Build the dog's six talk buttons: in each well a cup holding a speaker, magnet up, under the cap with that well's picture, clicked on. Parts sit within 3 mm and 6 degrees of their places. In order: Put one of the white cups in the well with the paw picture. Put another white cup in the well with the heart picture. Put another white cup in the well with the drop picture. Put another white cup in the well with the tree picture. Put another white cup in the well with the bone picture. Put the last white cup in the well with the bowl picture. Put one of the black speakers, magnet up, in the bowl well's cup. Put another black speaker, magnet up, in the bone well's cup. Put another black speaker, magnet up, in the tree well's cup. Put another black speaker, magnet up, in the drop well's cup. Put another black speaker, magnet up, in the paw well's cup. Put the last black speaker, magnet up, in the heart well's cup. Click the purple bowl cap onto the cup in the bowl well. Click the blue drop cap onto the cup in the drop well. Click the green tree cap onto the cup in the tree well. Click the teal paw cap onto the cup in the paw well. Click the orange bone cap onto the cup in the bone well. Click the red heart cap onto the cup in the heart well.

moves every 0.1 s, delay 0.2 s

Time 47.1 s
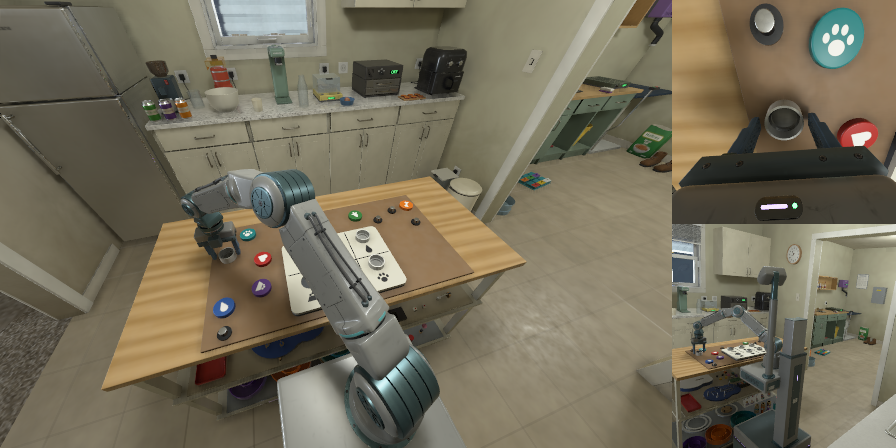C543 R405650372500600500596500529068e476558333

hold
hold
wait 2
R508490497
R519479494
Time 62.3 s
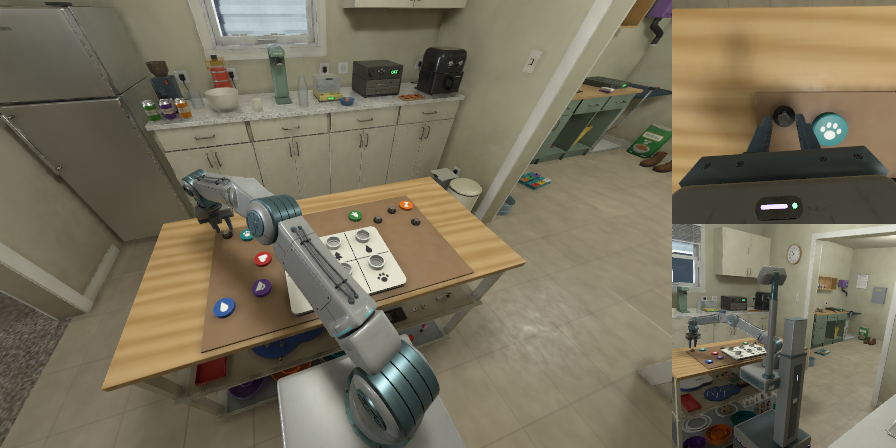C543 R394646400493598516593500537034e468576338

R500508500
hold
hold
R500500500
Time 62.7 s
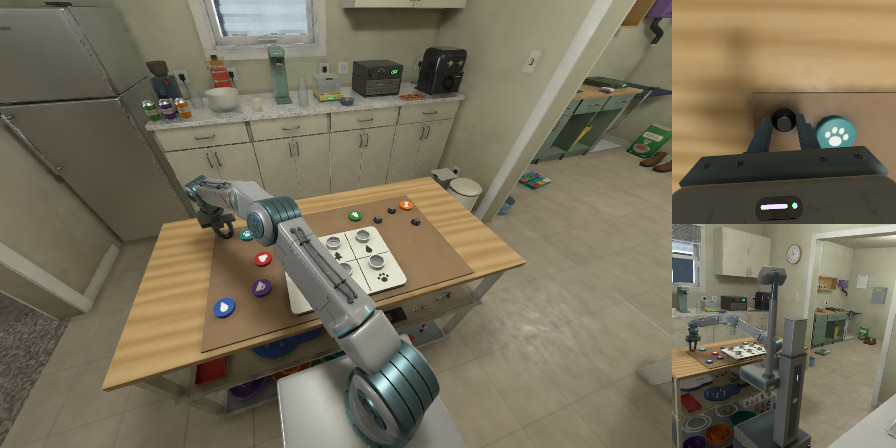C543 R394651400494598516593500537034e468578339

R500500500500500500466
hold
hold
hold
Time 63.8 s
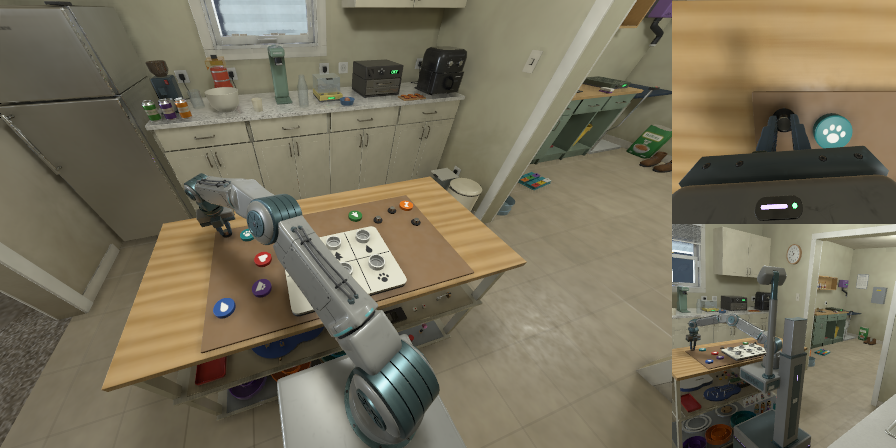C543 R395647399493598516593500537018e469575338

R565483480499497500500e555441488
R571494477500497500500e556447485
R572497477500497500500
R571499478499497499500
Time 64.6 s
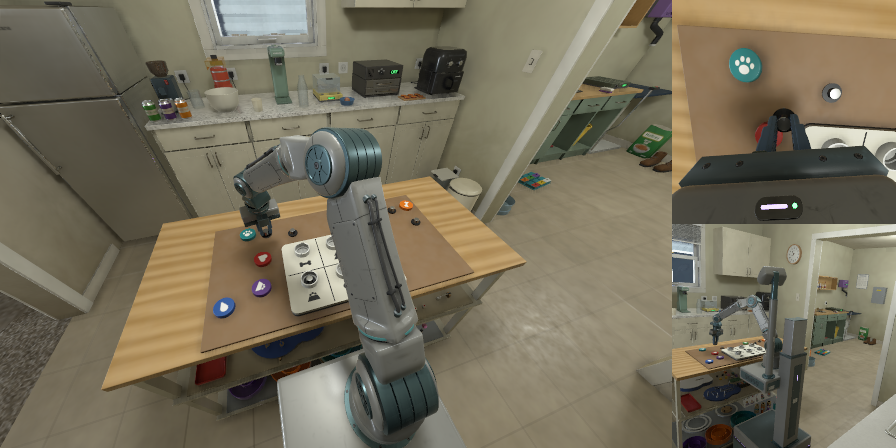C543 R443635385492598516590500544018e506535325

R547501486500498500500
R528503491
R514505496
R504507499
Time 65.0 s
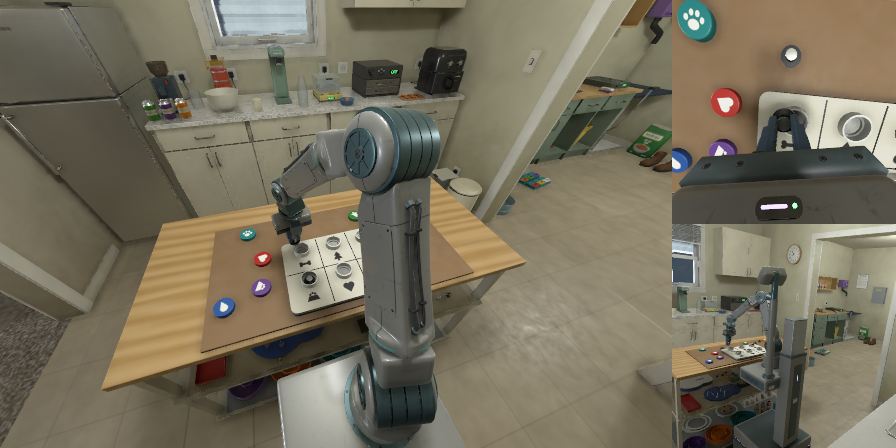C543 R467635377491598516588500547018e519526315

R501508500
R500506500
R500504501
hold
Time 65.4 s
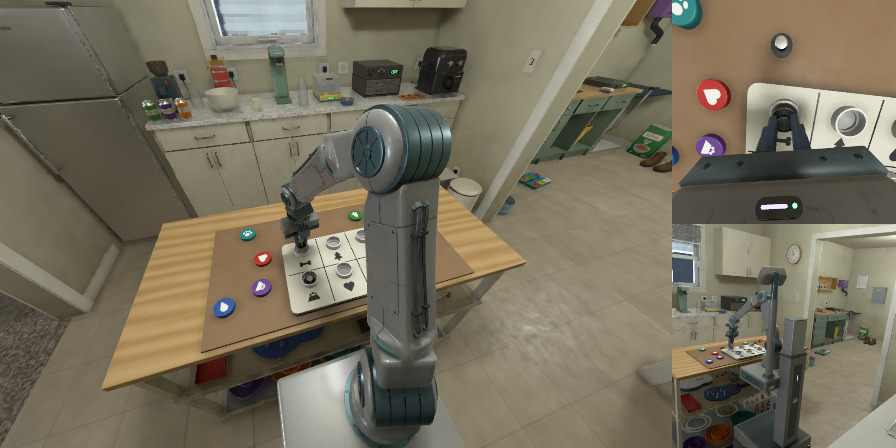C543 R471638376491598516588500548018e520526314

R500501500
hold
hold
hold
R500504500
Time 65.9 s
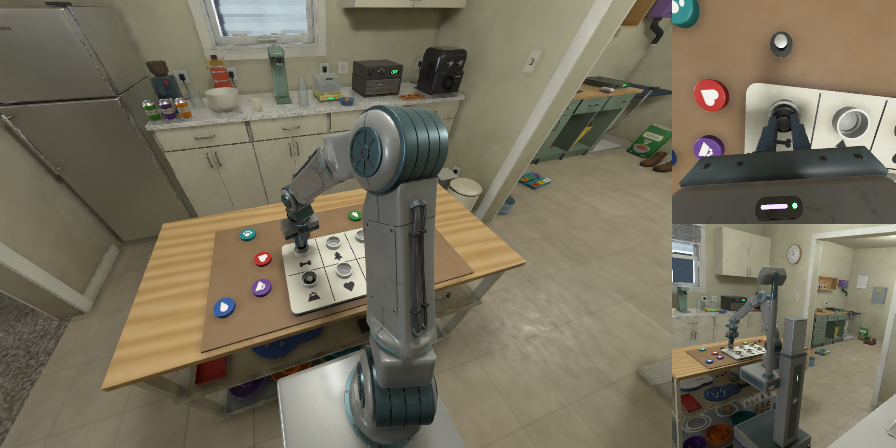C543 R471639376491598516588500548018e520526315

R500509499499500499500
R499514499
R499515500500500500500
R500514500
R501512500
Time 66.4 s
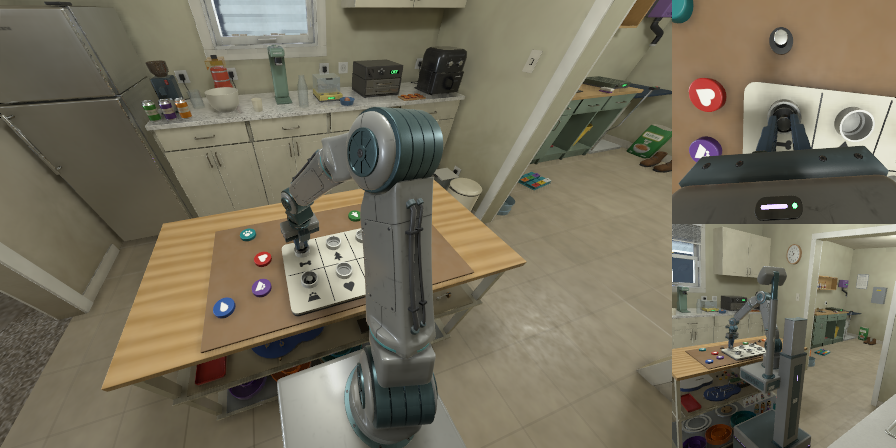C543 R471642376492599515588500548018e519527317

R500508499
R500506499500500500510
R500503500500500500503
hold
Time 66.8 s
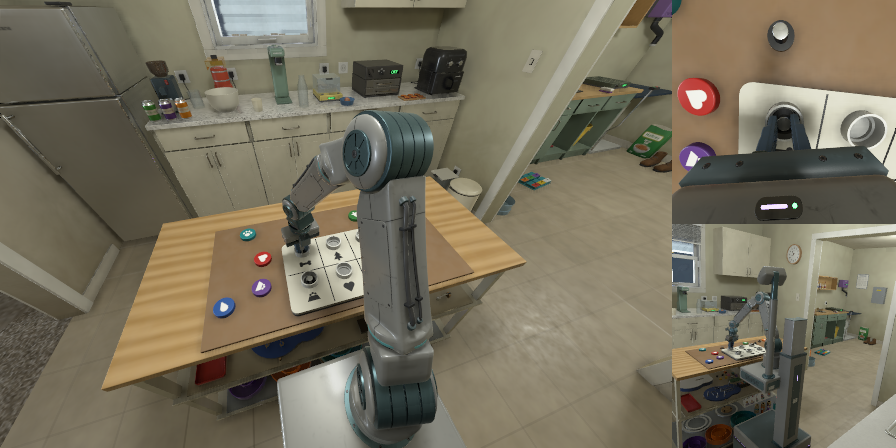C543 R471647376492599515588500548018e518529319

hold
hold
hold
hold
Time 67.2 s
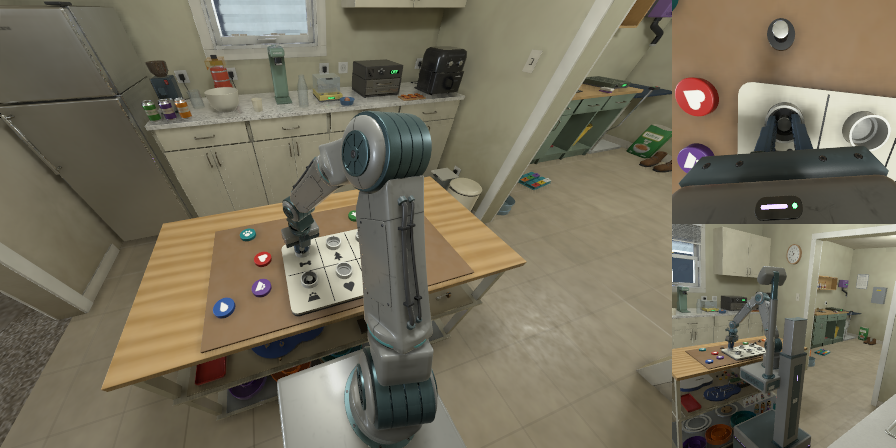C543 R471648376492599515588500548021e517529320

hold
R501490500
R500481501
R496478508499502499500
R491483519497504498500
R482491538493508497500e492520532
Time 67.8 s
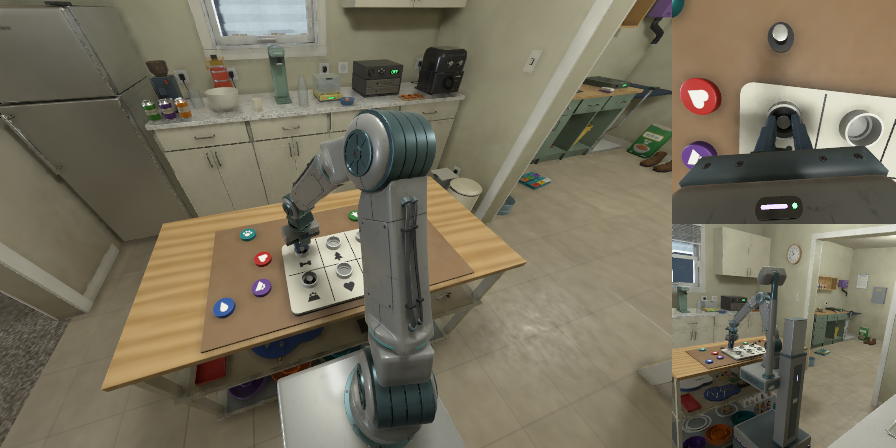C543 R471644376492598515588500548021e518528318

R476497551491511496513e485534548
R475502553491511496500e480541549
R479504545492510497500
R487505528495506499500
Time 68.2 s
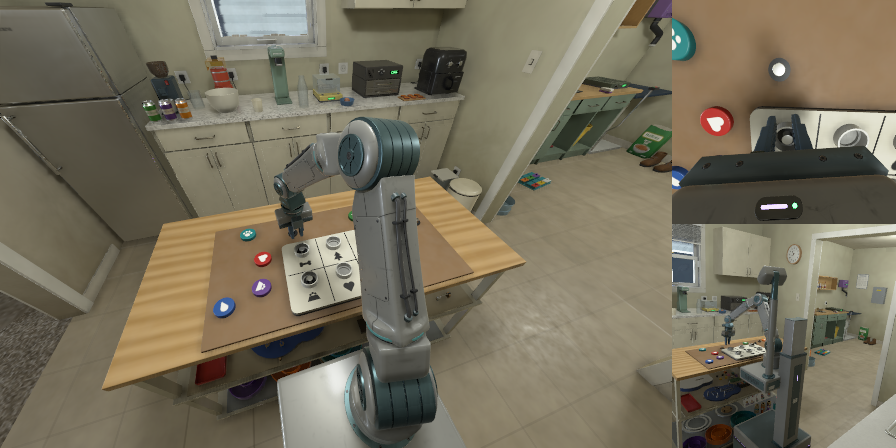C543 R464640389497600508592500539023e515535328

R494509515498503499500
R498509504
R499507501
R500505500
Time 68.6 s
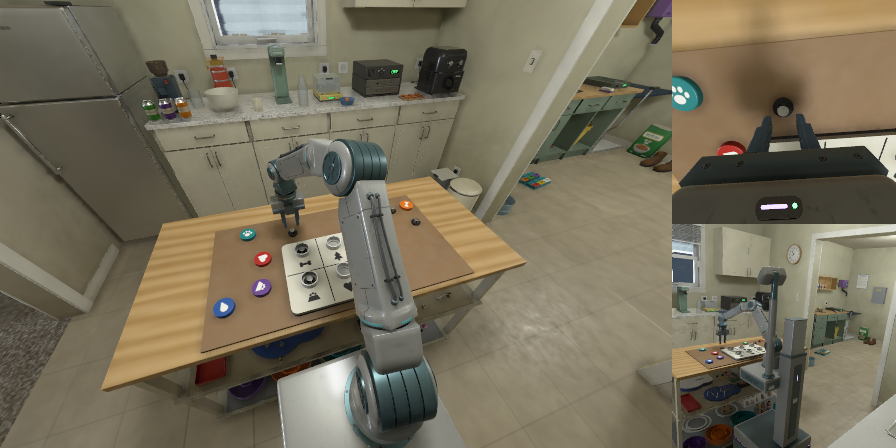C543 R458643402500600499596500529034e508548341

hold
hold
hold
R500504500
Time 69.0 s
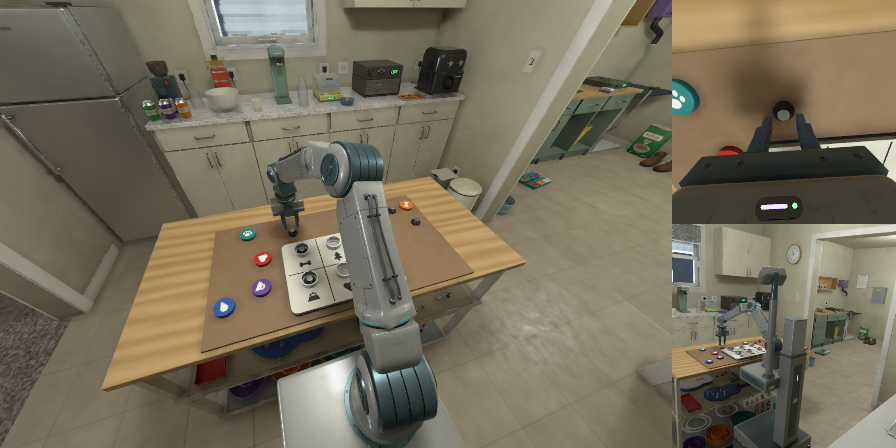C543 R458644402500600500596500530034e508548341

R500509500
R500514500
R500515500
R500512500
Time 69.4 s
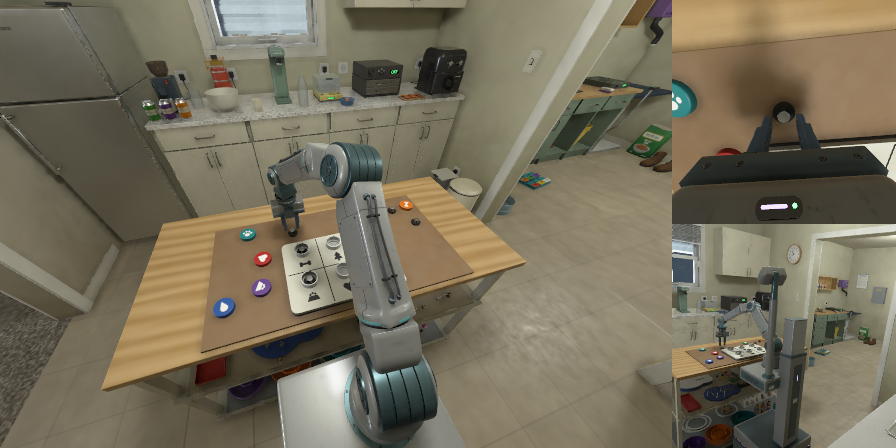C543 R458647402500600500596500530034e508549341

R500508499
hold
hold
hold
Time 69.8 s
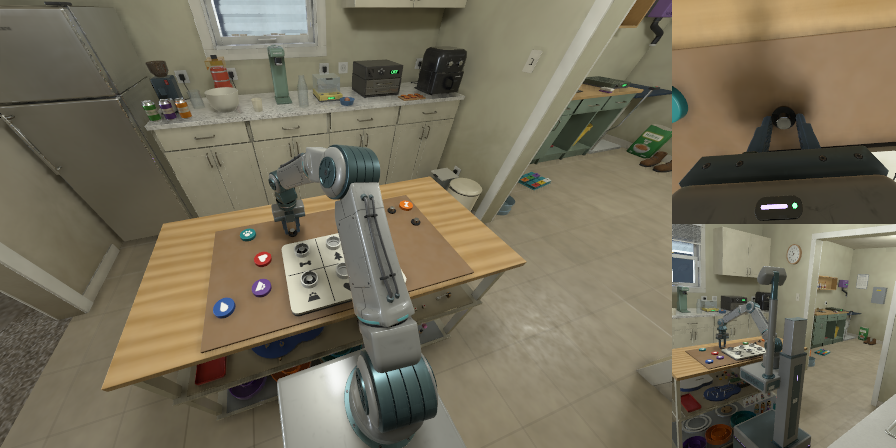C543 R458651402500600500596500529034e507551343

R500500500500500500466
hold
hold
hold
hold
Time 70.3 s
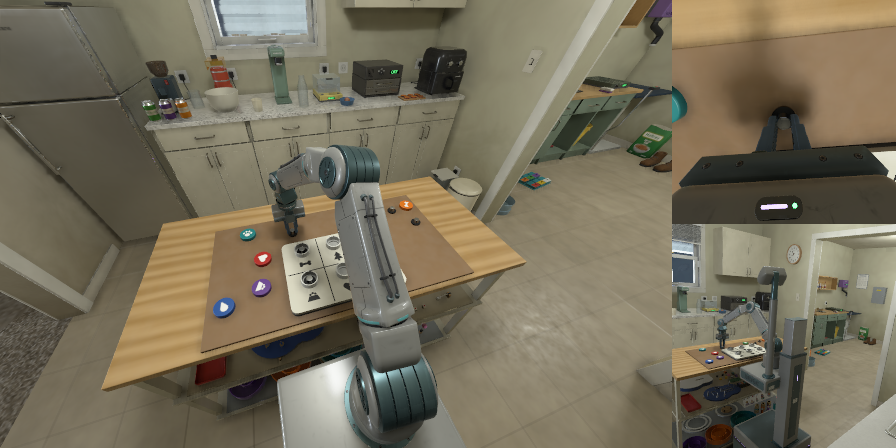C543 R458651402500600500596500529018e507551343

hold
R508490497
R519479492
R537464484
R553460476
R564468471
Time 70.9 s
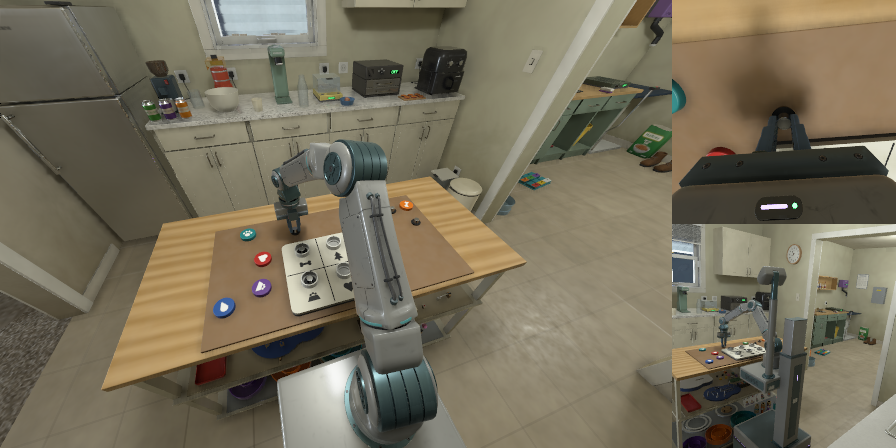C543 R463646400500600500596500530018e510547340

R567483469
R559495473499500500500
R547499479
R529502487
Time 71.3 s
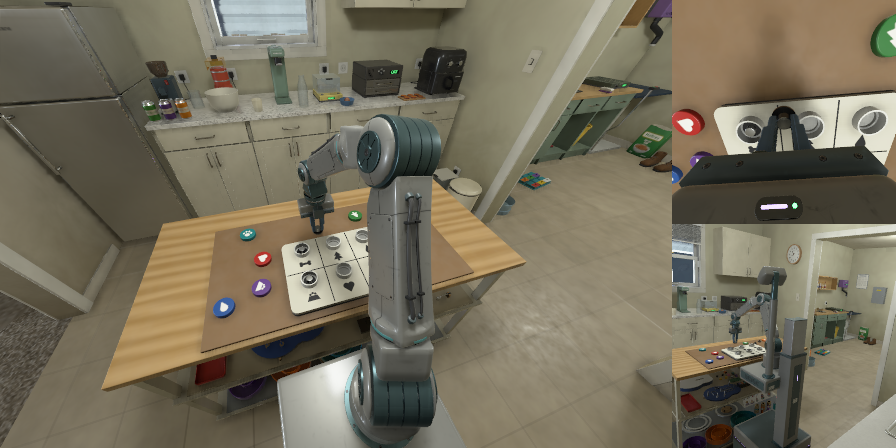C543 R488635389500600500596500530018e523532325

R514505494
R505508498
R502509500
R500507500
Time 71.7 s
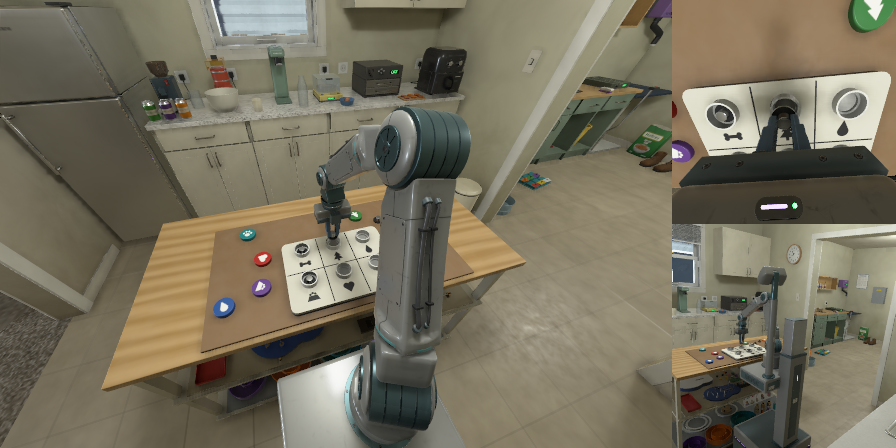C543 R498637384500600500596500530018e529528319

R499504500
hold
hold
hold
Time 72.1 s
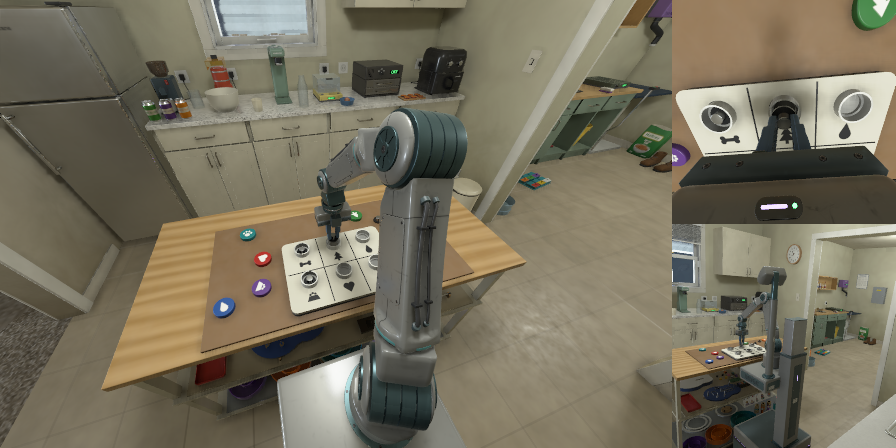C543 R498639384500600500596500530018e528529320

R500505499
R500510499
R500514500
R500514500
R500513500
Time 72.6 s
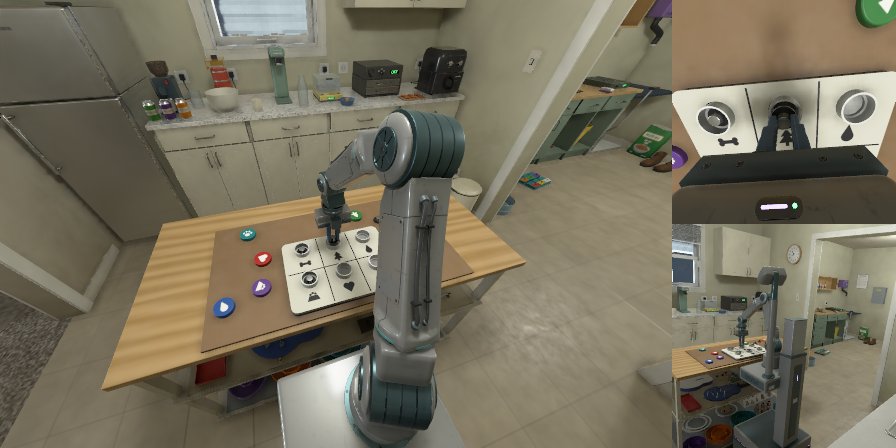C543 R498642384500600500596500530018e528529321

R500511500
R500509500e503504506
R500507500500500500510
R500503500500500500503
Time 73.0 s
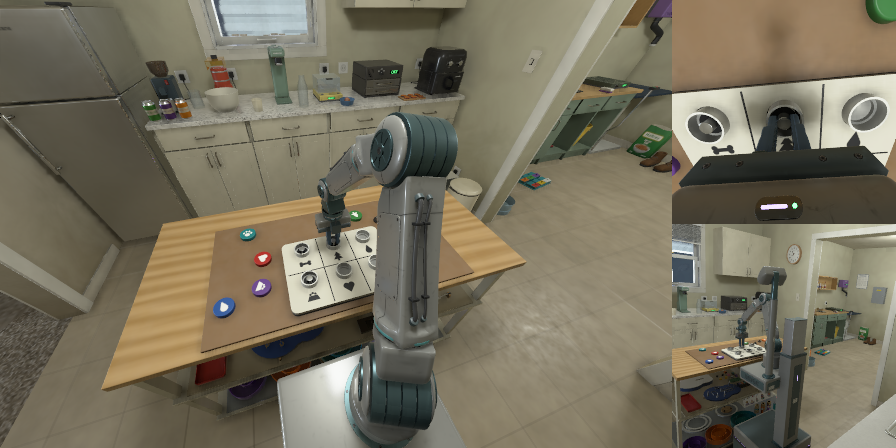C543 R498647384500600500596500530018e528531324

hold
hold
hold
hold
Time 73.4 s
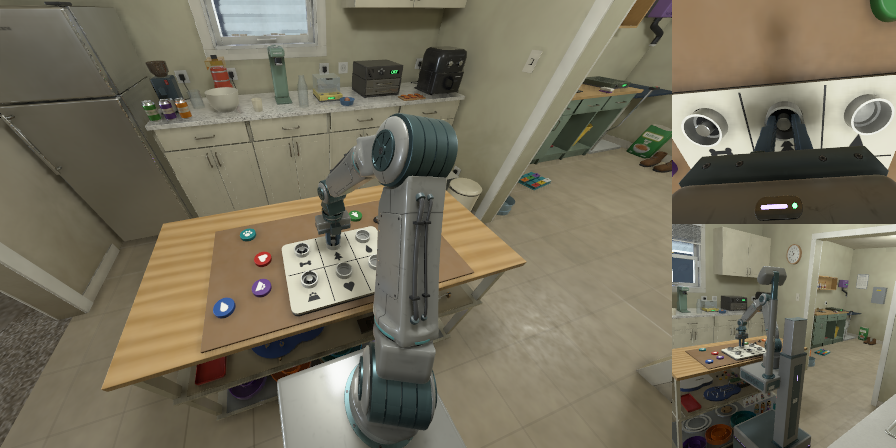C543 R498648384500600500596500530021e529532325

hold
R500491500
R501483501
R507481506
R517487513
R532493526
R545497536500500501513
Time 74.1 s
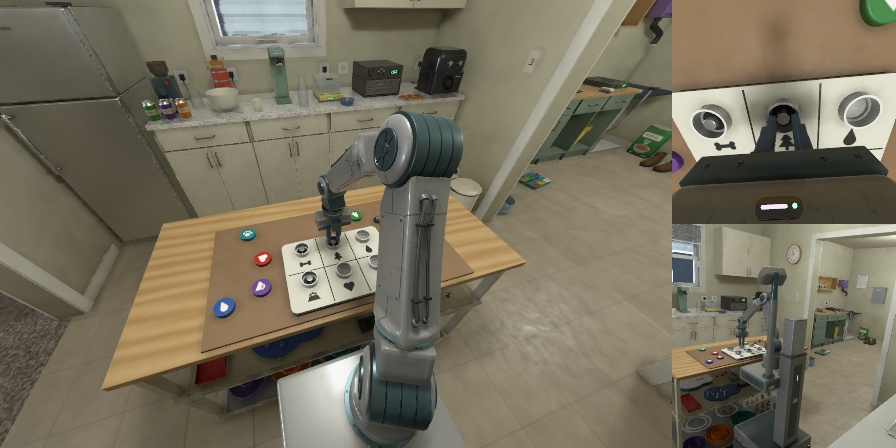C543 R499643385500600500596500530021e529530323

R555500544
R559501547
R561501549
R559501548e527529526
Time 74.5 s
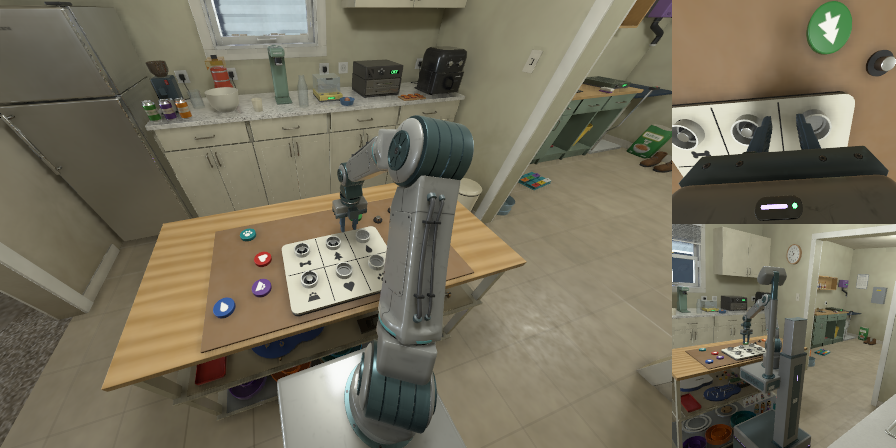C543 R518641400499600500595501530034e539537330

R552501541e524528523
R541502532e518524518
R524504519e510516512
R511507509
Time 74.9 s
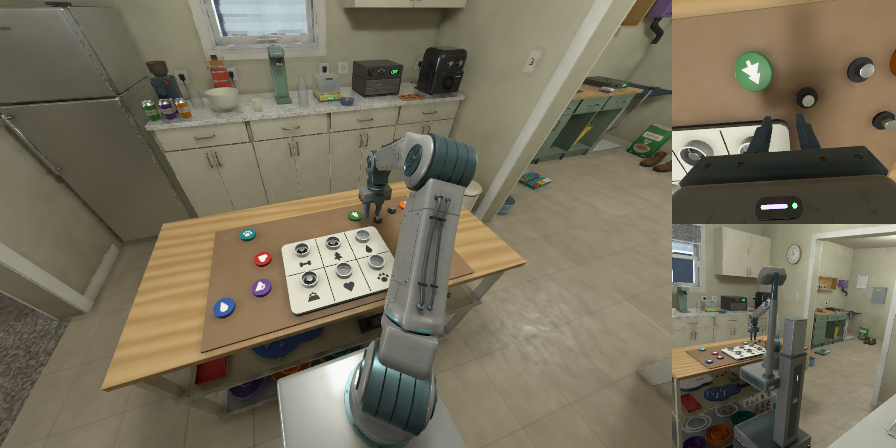C543 R541641418499600499596501530034e548548339

R503507503
R501505501
hold
hold
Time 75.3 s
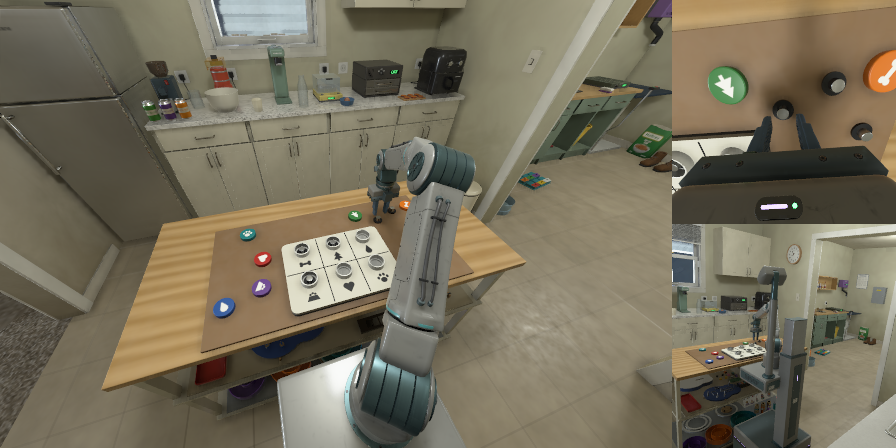C543 R545644422499600500595501530034e550551342

hold
R499505499
R498510499
R499515499
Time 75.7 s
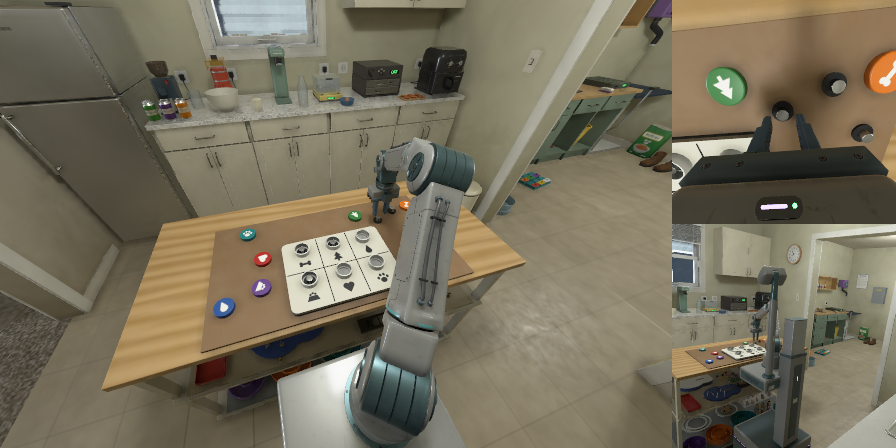C543 R545644422500600500596500530034e550551342

R499515500
R500512500
R500507500
R500504500
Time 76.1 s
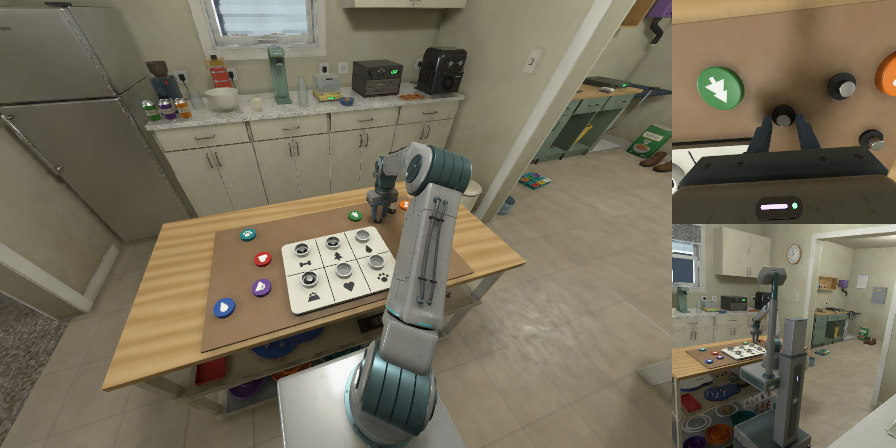C543 R545650422500600500596501530034e550552343

hold
hold
R500499500500501500466
hold
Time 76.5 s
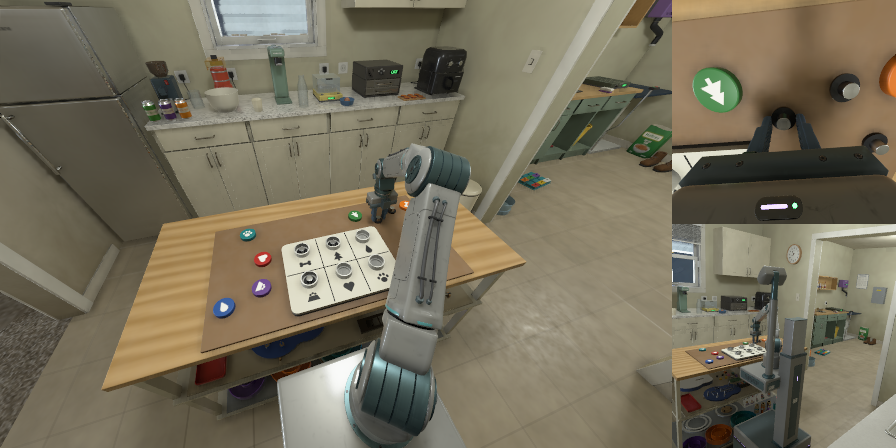C543 R545651422500600500596500530034e550553344

hold
hold
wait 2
R499490498
R496479494
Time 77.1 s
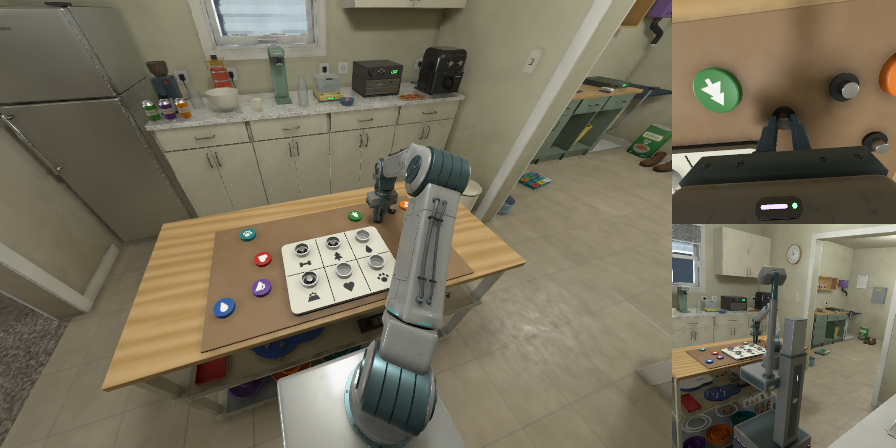C543 R545651422500600500596500529018e550553344

R488465483
R479460469
R470468455
R465483446
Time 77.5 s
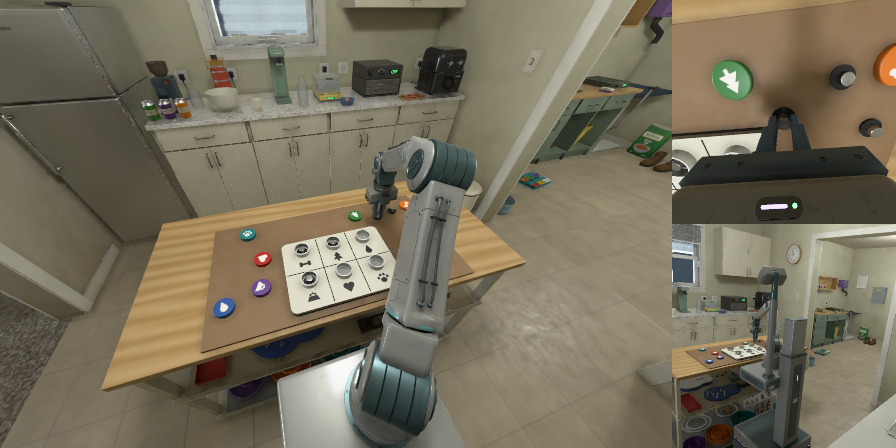C543 R542642417500600500596500529018e549548339

R466495449499499500500
R473499458
R483502475
R492505488
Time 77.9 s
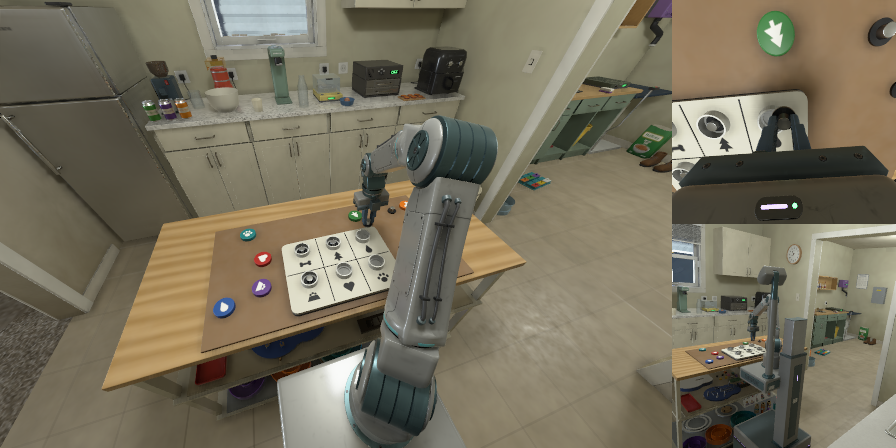C543 R529635398500600500596500530018e542533324

R498508497
R500509499
R500507500
R500504500
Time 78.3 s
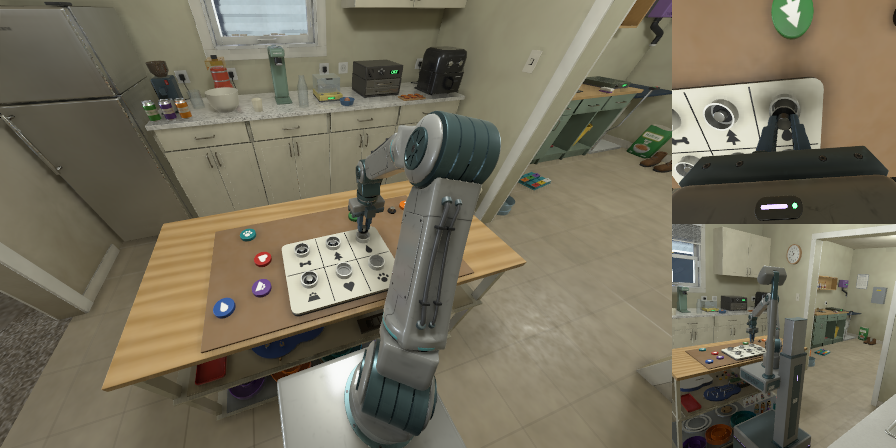C543 R526638393500600500595500530018e540531321

hold
hold
R500500500
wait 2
R500504500
R501509500
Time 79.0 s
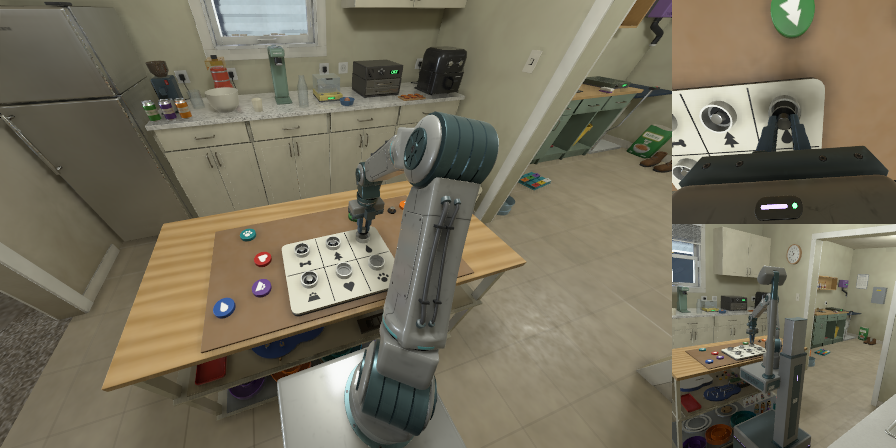C543 R526639393500600500595500530018e540531322

R501514500
R500514500e504505506
R499513499e504505506
R500512499
